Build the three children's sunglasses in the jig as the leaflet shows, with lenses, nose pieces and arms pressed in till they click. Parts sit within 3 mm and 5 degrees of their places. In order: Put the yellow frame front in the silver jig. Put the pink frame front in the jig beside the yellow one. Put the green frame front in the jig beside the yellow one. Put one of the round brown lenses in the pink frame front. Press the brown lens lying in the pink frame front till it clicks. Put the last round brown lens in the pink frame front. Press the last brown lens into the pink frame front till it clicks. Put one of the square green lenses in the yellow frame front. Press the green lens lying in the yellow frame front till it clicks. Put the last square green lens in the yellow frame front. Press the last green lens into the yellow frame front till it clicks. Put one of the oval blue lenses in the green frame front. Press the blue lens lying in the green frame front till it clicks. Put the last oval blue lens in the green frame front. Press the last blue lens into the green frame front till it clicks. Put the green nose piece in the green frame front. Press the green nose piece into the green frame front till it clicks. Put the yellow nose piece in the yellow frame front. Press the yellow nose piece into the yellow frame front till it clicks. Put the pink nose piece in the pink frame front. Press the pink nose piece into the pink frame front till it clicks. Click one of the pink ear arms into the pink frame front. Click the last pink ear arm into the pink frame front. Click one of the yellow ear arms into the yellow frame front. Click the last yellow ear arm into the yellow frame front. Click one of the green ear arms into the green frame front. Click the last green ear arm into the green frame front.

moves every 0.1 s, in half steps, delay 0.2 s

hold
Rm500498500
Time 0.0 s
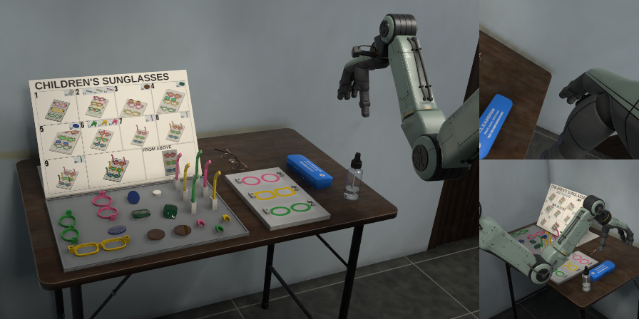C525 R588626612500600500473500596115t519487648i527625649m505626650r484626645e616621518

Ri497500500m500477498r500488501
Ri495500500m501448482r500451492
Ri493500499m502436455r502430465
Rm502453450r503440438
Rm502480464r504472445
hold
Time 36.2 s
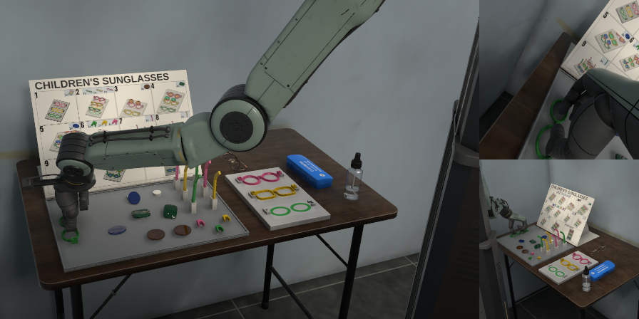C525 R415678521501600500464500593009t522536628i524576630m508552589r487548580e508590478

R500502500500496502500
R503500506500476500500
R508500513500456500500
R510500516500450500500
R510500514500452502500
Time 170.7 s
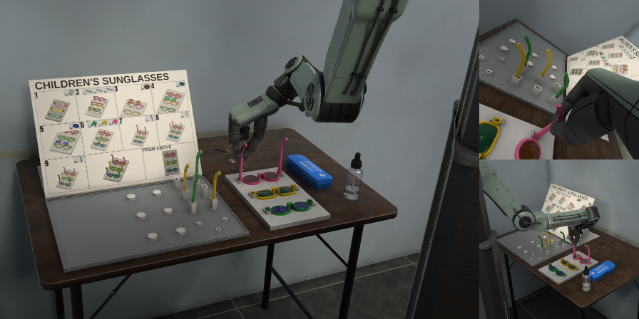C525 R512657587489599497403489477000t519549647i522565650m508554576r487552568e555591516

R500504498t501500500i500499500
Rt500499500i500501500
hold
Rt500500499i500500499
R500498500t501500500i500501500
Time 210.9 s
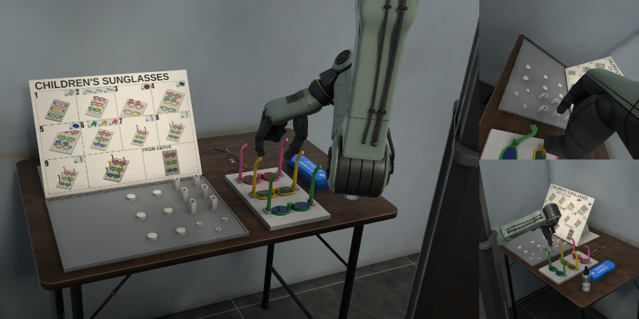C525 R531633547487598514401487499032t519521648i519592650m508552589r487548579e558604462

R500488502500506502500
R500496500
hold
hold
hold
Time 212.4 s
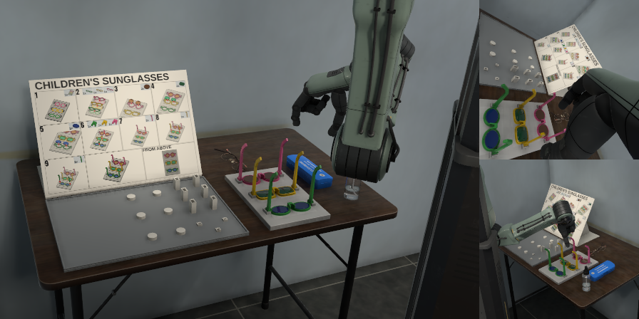C525 R557626568491598517404486526046t519512648i519600650m508552589r487548579e563603478

R522506517
R509506507500502498500
hold
hold
hold
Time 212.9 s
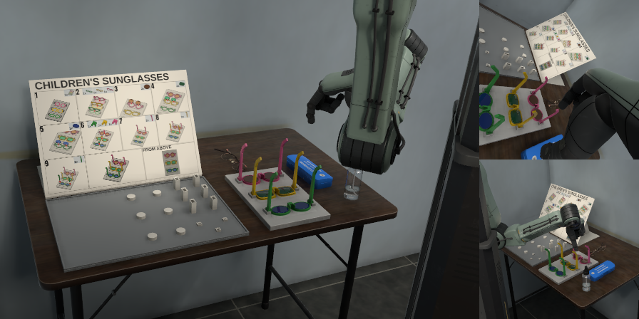C525 R565627574492598517406487532046t519512648i519600650m508552589r487548579e567602485

hold
hold
hold
hold
hold
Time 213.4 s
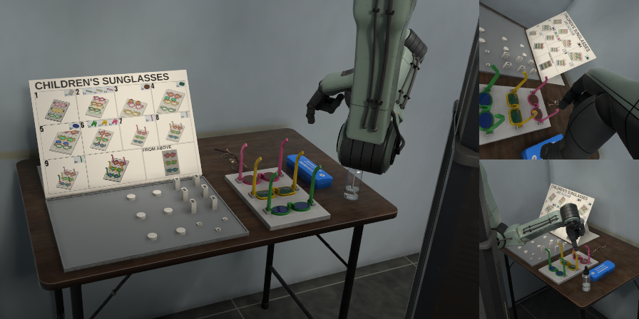C525 R565627574492598517406487532046t519512648i519600650m508552589r487548579e567602485

hold
hold
hold
hold
hold
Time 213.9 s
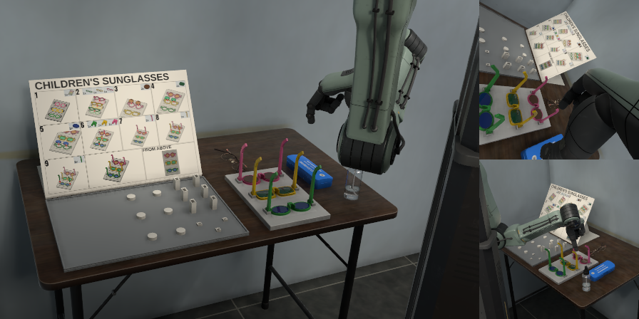C525 R565627574492598517406487532046t519512648i519600650m508552589r487548579e567602485

done
